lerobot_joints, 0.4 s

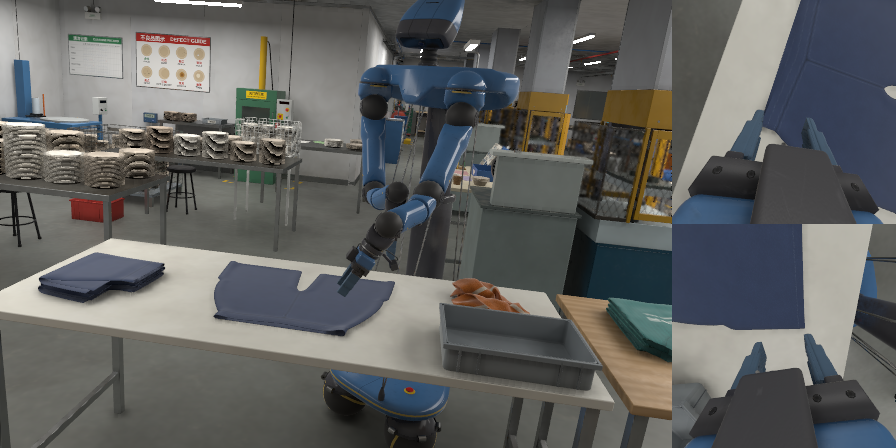R joints -56 19 90 0 -109 104, 339 168 129, 0 0 -100, -74 -67 0, 56. L joints 18 41 48 27 -76 -65, 717 316 135, 36 -35 -87, -69 -72 0, 56. Torso joints 751. Base. Camera 1739 1306 687, -68 -69 -25, -73 68 8
{"right_j1.pos": -56.0, "right_j2.pos": 18.8, "right_j3.pos": 90.4, "right_j4.pos": 0.0, "right_j5.pos": -109.3, "right_j6.pos": 103.8, "right_grip.pos": 60, "left_j1.pos": 17.7, "left_j2.pos": 41.4, "left_j3.pos": 48.3, "left_j4.pos": 27.0, "left_j5.pos": -76.1, "left_j6.pos": -64.8, "left_grip.pos": 60, "t1.pos": 750.9, "forward.pos": 0.0, "left.pos": 0.0, "turn_left.pos": 0.0}

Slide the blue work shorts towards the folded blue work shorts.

{"right_j1.pos": -56.0, "right_j2.pos": 19.0, "right_j3.pos": 91.4, "right_j4.pos": 0.1, "right_j5.pos": -110.5, "right_j6.pos": 103.8, "right_grip.pos": 60, "left_j1.pos": 17.8, "left_j2.pos": 41.2, "left_j3.pos": 49.9, "left_j4.pos": 26.8, "left_j5.pos": -77.4, "left_j6.pos": -64.1, "left_grip.pos": 60, "t1.pos": 705.0, "forward.pos": -0.2, "left.pos": -0.1, "turn_left.pos": 0.0}
